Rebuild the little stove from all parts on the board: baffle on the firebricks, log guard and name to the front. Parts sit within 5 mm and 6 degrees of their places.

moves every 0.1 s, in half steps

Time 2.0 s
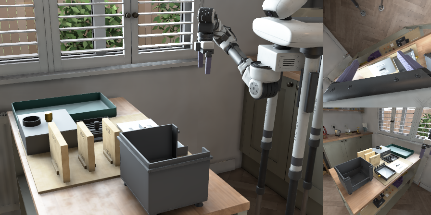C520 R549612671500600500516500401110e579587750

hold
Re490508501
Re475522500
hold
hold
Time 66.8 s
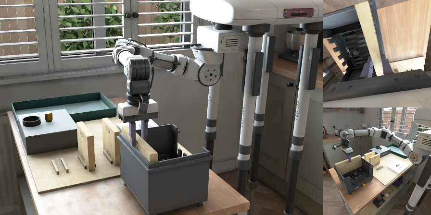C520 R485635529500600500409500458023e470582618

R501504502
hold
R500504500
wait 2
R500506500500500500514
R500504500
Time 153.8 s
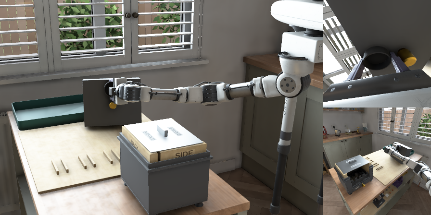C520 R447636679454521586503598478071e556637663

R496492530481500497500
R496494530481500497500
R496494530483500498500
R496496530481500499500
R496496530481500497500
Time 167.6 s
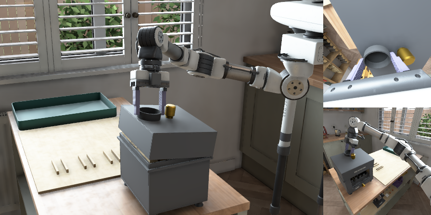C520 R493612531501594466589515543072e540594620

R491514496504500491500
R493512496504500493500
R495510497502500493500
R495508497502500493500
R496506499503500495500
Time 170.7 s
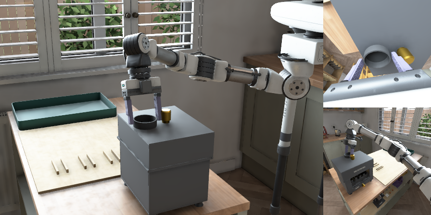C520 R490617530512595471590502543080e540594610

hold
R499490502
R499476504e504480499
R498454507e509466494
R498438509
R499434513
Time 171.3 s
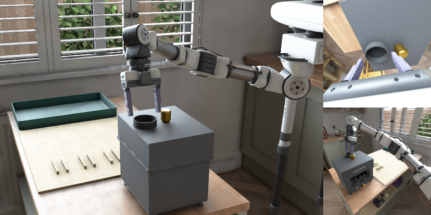C520 R490611531512595471590502543080e541589608

R507440519
R524454535
R544464550
R556470562e503494597
R556472564500500500500e511478598
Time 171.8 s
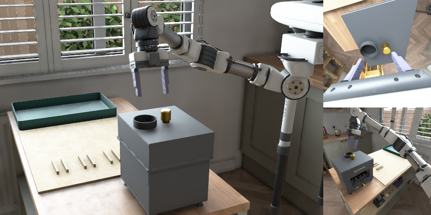C520 R497598541512595470590502543080e542585619

R547476552e514478577
R534484536
R519492518
R508498508
hold
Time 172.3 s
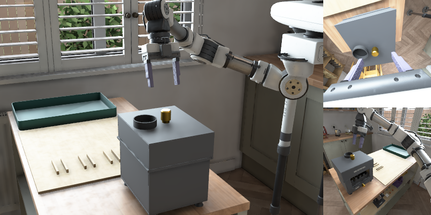C520 R505594549512595471590502543080e544582631

hold
hold
hold
hold
hold
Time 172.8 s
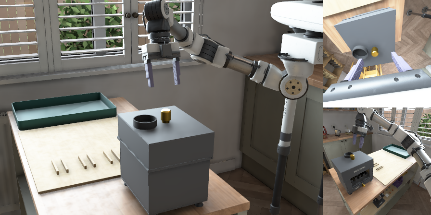C520 R505594549512595471590502543080e544582631

hold
hold
hold
hold
hold
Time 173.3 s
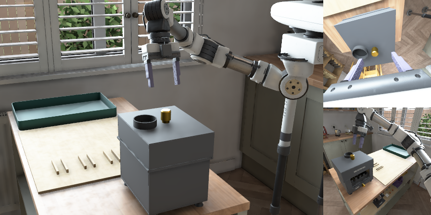C520 R505594549512595471590502543080e544582631

done
